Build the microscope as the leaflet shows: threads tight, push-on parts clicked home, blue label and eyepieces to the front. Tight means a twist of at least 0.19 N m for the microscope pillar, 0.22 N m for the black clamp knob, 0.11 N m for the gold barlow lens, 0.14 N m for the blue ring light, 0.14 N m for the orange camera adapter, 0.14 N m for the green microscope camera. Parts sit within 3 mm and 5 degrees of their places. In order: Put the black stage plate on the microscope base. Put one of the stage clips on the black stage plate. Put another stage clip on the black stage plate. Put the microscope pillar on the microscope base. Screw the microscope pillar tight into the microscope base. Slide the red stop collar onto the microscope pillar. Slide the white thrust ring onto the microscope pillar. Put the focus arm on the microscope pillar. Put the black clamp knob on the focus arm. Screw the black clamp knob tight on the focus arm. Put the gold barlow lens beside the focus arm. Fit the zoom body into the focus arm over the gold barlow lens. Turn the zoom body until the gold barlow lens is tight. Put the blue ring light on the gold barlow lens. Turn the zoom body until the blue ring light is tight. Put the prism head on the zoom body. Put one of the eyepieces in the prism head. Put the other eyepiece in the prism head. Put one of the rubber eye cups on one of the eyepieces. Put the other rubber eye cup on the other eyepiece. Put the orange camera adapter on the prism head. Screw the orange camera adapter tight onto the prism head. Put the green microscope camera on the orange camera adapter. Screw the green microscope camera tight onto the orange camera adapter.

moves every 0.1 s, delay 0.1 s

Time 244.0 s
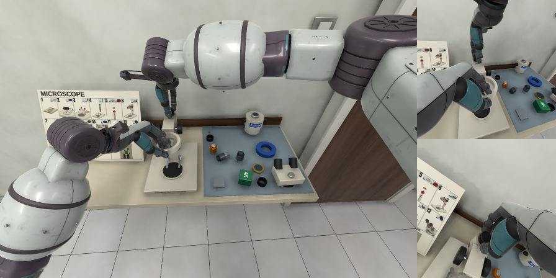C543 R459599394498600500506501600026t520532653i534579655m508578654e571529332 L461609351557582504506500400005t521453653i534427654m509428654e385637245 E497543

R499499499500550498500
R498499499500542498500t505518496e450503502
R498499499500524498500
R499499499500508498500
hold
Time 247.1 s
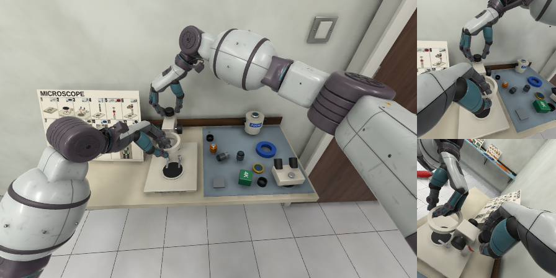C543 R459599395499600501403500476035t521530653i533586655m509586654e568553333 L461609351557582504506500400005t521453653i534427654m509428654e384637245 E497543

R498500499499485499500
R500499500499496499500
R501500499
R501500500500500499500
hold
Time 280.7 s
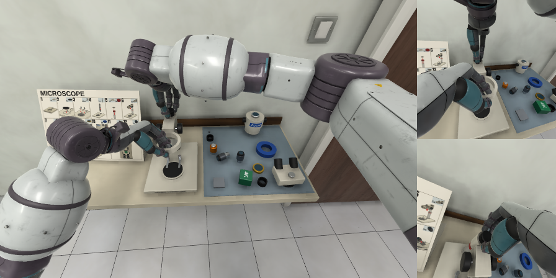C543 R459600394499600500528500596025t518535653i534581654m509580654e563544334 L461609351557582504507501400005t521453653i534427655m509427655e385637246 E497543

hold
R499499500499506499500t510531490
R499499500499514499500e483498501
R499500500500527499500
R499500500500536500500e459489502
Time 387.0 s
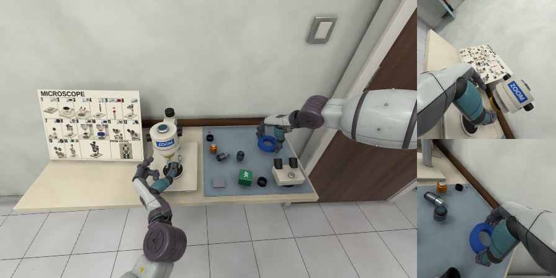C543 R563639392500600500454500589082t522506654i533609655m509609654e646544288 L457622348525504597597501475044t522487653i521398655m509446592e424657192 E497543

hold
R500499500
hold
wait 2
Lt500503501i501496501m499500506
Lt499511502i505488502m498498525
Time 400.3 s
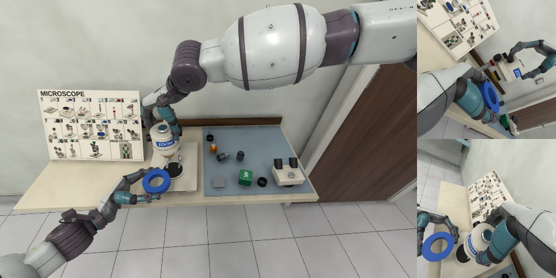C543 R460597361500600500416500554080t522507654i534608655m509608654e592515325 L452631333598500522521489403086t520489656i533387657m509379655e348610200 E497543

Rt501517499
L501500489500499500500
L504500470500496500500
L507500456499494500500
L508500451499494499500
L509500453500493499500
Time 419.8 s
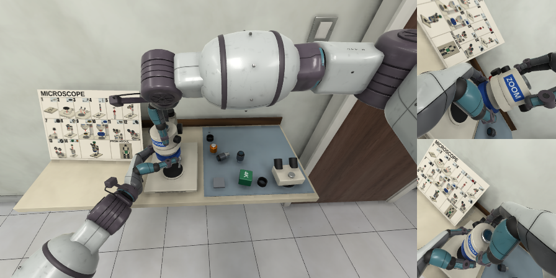C543 R460597361498600499482500598080t521507653i534607655m509608654e584534330 L460622360582502557556483419086t520489656i533387657m509379655e375637210 E497543

R500500498500552498500e441493510
R499499498499551498500e441468504
R499499498499549498500e440447498 Le501498499
R500499499500535498500t506520500e456454495
R500500499500516498500e477476496
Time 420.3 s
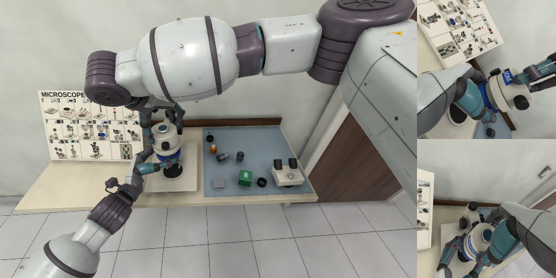C543 R460597361499600500566501575080t520507653i534607655m509608654e557521333 L460623360582501557556484419085t520488656i534386657m509379655e375637210 E497543

hold
hold
Rt500520499
hold
hold
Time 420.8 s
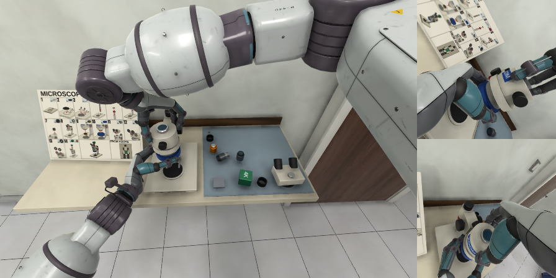C543 R460597361500600500572500570080t523507653i534608655m509607654e551515332 L460623360582502557556484419085t520489656i534386657m509379655e375637210 E497543

hold
hold
R500498500
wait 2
R500497500500499500500t499512500i499495500m500494499
R500496500500498500500t500502500i500499500m500499500
R500495499500496500500t500499500i500501500m500501500
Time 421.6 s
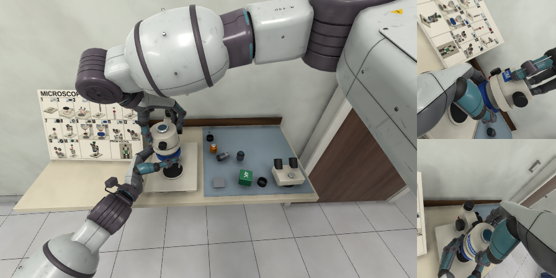C543 R460597361500600500571500570080t523507653i534608655m509607654e551515332 L460623360582502557556484419085t521489656i534386657m509379655e375637210 E497543

R500494499500493500500
R500494499500488500500t500499500i500501500m500501500
R500494500500481500500i500501500m500501500e516490497
R501493501500469500500t500496500i500504500m500504500e529487495
R501493501500458500500t499494500i500507500m500508500e543490494
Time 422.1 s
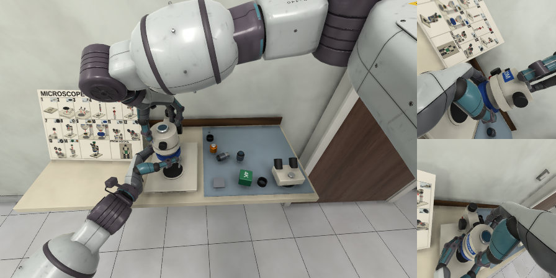C543 R460594361500600500557500582084t523505653i534610655m509609655e556512331 L460622360582502557556484419085t520489656i534386657m509379655e375637210 E497543

R501495501500452500500e551496493
R501499501499451501500t499497500e553503492
R501502500499451501500
R501501501499451501500t499500500e548513491
R501501501499456501500e537507491
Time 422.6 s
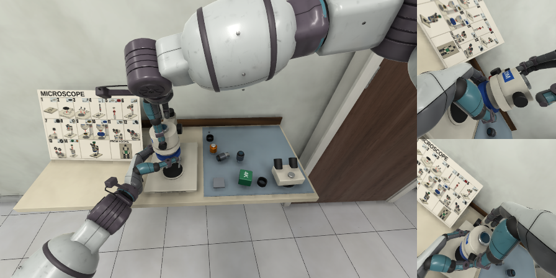C543 R460592361502600500475500597098t522498653i534617655m509617655e579511328 L460622360582502557556484419085t520488656i534386657m509379655e375637210 E497543

R501500501499461502500e528500491
R500500500499464502500
R500500500499467502500
R500501501499469501500e509514500
R500500501499469501500
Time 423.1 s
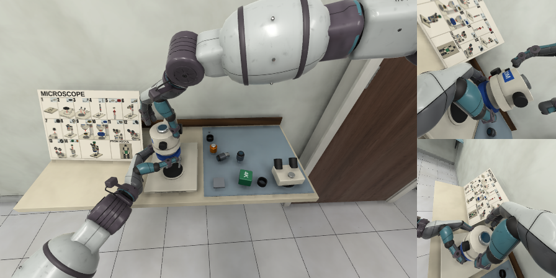C543 R460592361501600501416500555098t521498653i534617655m509617655e592514324 L460623360582502557556484419085t520488656i534386657m509379655e375637210 E497543

R499501500498469501500e503546507
R500502500498469500500e501557508
R502503500498468500500
R500500500498464500500
R499501499498461500500e473526510
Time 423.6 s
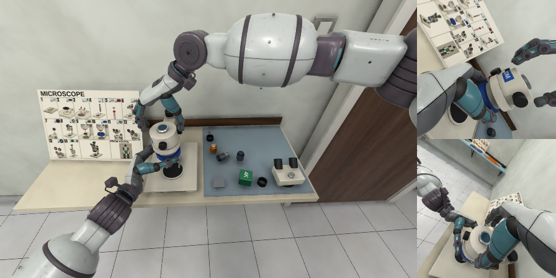C543 R460592361500600501400500499098t521498653i534617655m509617655e592533327 L460623360582502557556484419085t520489656i534386657m509379655e374637210 E497543

R499506499499457499500
R499514500499454499500e457520511
R499515500498465499500e464514508
R499508500499483499500
hold
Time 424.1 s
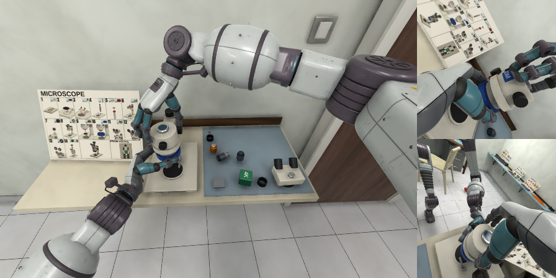C543 R460596361499600500427499432098t521498653i534617655m509617655e576545332 L460622360582502557556484419085t520489656i534386657m509379655e375637210 E497543

hold
hold
hold
hold
hold
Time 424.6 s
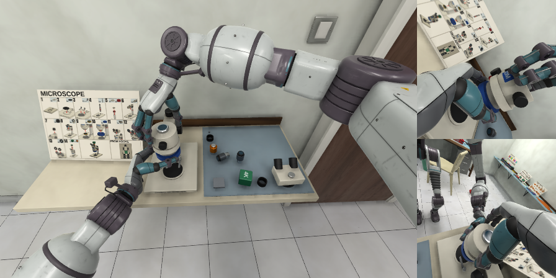C543 R460596361500600500429500429098t521498653i534617655m509617655e574545332 L460622360582502557556484419085t520489656i534386657m509379655e375637210 E497543

hold
R500501500
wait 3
Rt500504500i500496500m500496500
Rt500505500i500495500m500495500
Rt500505500i500495500m500495500
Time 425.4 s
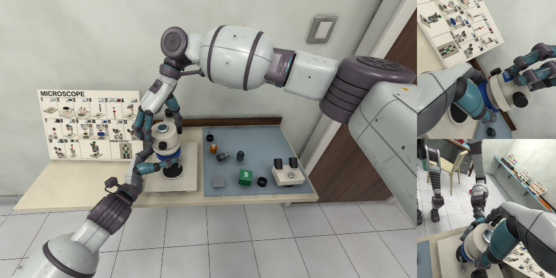C543 R460597361500600500429500429094t522501653i534614655m509615655e574545332 L460622360582502557556484419085t520489656i534386657m509379655e375637210 E497543

Rt500505500i500495500m500495500
Rt500505500i500495500m501495500
Rt500504500i500495500m501495500
Rt500499500i500495500m501500500
Rt500505500i499498500m500498500
Rt500513500i499495500m499495499
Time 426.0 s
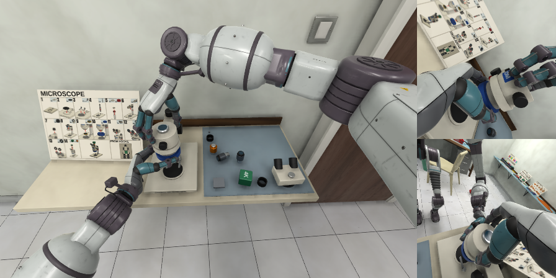C543 R460597361500600500429500429082t522506653i534607655m509609655e574545332 L460622360582502557556484419085t520489656i534386657m509379655e375637210 E497543

R500500500t500521500i499492500m499491499
R500500500500503500500i499491500m500491499
R499500500500509500500t501520499i499489500m500489499
R500500500500522500500
R500500501500537500500i499490500e536489491
R501500501500544501500
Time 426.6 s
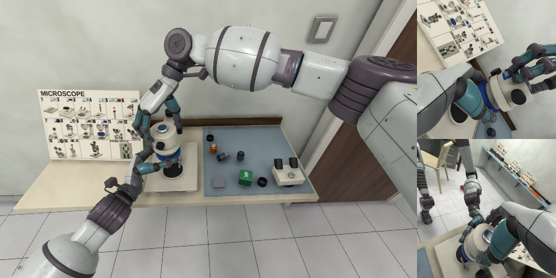C543 R460597361501600500415501448079t521508653i534607655m509608654e578545332 L460623360583501556556483419085t520489656i534386657m509379655e375637210 E497543

R501500501500541501500e535477489
R501500500501538501500
R500500500501536501500
R500500501501533501500
R501500501501531500500
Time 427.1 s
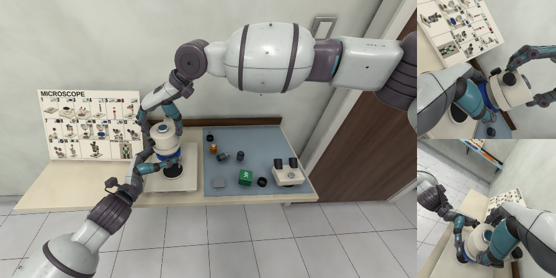C543 R460597361500600499401500517079t521508653i534607655m509608654e593533327 L460623360583502556556483419086t520489656i533386657m509379655e375637210 E497543

R501500500501532500500e501482498 Le501501500
R500499500501533499500
R500499500500533499500
R500500500500534499500
R501500500501538499500
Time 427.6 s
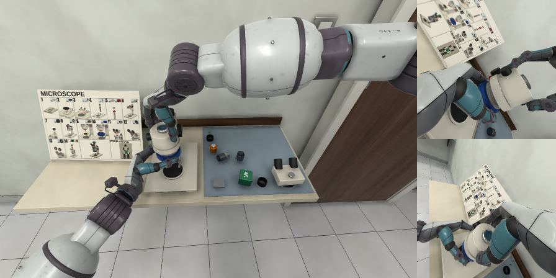C543 R460597361499600499428500570079t521508653i534607655m509608654e593525326 L460623360583502556556483419086t520489656i533386657m509379655e375637210 E497543

R500499500501542499500e469491509
R500499499500546498500t503520499
R499499499499549498500e450493512
R499499498500551498500e445494511
R500499498500551498500
